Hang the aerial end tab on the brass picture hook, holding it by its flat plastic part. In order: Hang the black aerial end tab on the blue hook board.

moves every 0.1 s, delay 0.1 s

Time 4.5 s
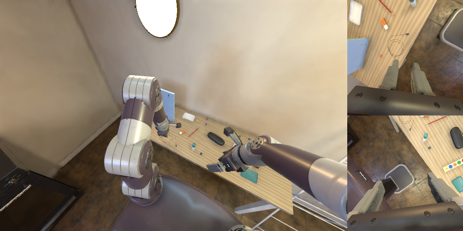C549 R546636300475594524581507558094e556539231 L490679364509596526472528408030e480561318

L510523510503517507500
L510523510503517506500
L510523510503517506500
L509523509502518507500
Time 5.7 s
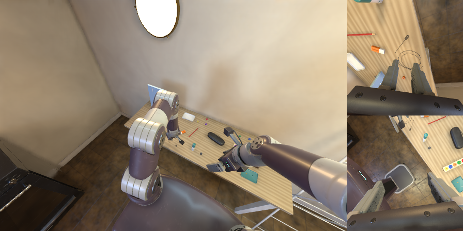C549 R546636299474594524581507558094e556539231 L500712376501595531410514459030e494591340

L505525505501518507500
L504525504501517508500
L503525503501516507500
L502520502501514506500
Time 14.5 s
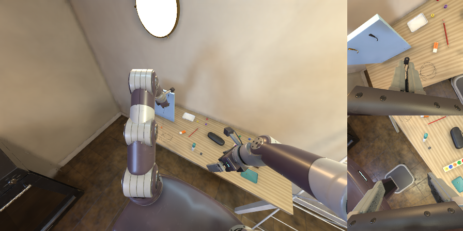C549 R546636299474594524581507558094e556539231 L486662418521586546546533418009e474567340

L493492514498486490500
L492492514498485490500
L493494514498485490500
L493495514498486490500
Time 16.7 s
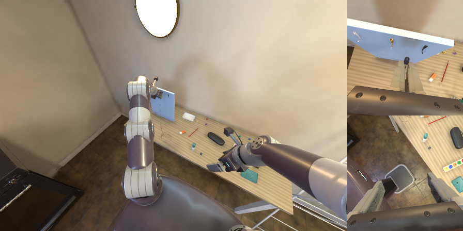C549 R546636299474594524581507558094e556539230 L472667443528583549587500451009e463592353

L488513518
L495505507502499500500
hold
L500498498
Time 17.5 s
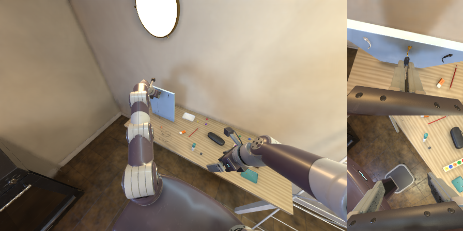C549 R546636299474594524581507558094e556539230 L467672449528582550588500452009e462601356

L502500501
L503501501
L503502501
L502501501
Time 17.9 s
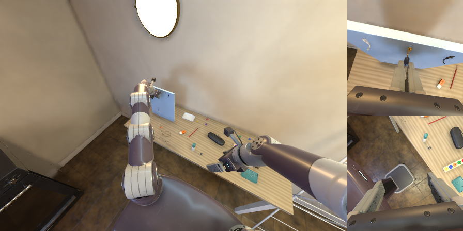C549 R546636299474594524581507558094e556539230 L468673450528582550588500452009e462604356

L502501501
hold
L501500500
L501501500
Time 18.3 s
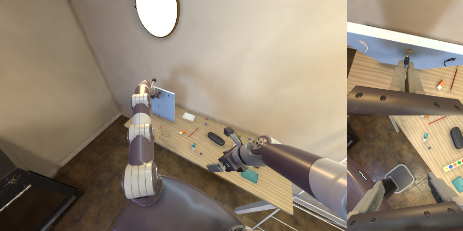C549 R546636299474594524581507558094e556539230 L469673451528582550588500452009e462606357

L502501500
L502500500
L501500500
hold
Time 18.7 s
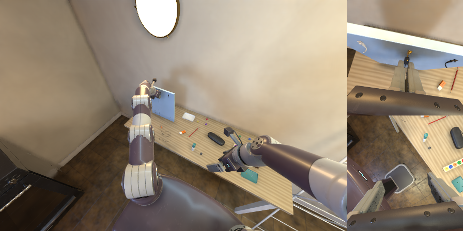C549 R546636299474594524581507558094e556539230 L469674452527582550588500452009e462608357

hold
hold
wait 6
L501499498500500500529
L501500497
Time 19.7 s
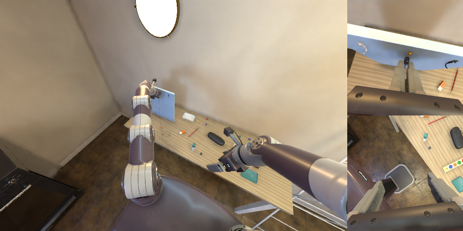C549 R546636299474594524581507558094e556539231 L469674452528582551588500452009e462608357

hold
hold
hold
L497493493
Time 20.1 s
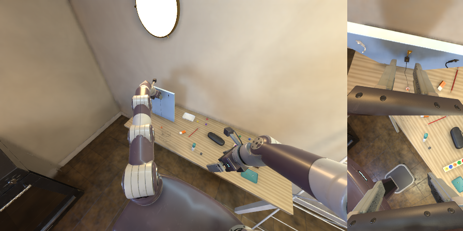C549 R546636299474594524581507558094e556539230 L469675452528582550588500452038e462608357

L492487485
L488475477
L486463472
L485455470
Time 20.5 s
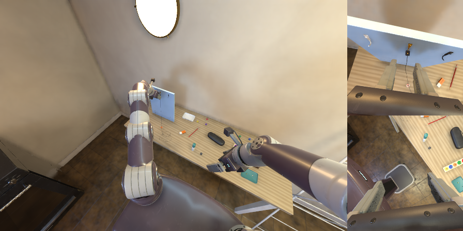C549 R546636299474594524581507558094e556539230 L465667445528581551588500452038e460590352

L486453471
L490465479
L496485490
hold
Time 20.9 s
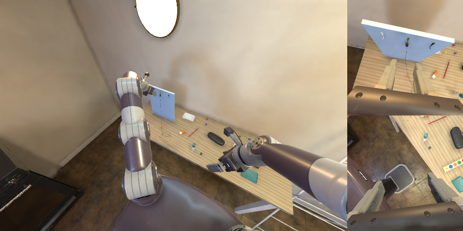C549 R546636300474594524581507558094e556539231 L460651436528581551588500452038e458576345

L501499500
hold
hold
hold
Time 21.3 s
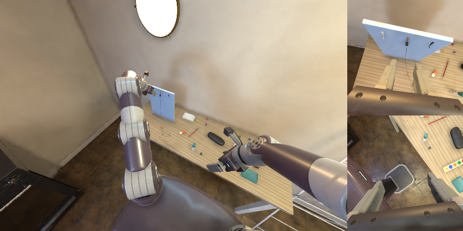C549 R546636299474594524581507558094e556539230 L460652436528582550587500451038e458576345

L500498498
hold
hold
hold
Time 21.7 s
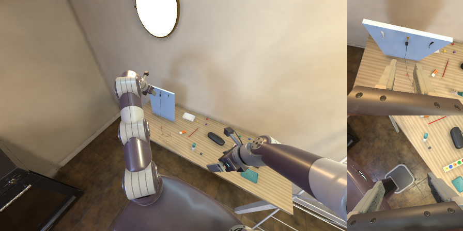C549 R546636299474594524581507558094e556539231 L460652436528582550587500451038e458576345

hold
hold
hold
hold
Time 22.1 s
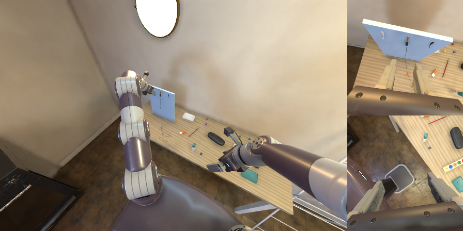C549 R546636299474594524581507558094e556539231 L460651436528582550587500451038e458576345

hold
hold
hold
hold
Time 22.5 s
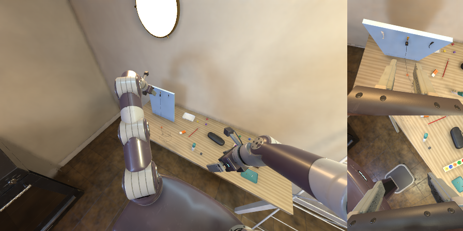C549 R546636299474594524581507558094e556539231 L460651436528582550587500451038e458576345

done
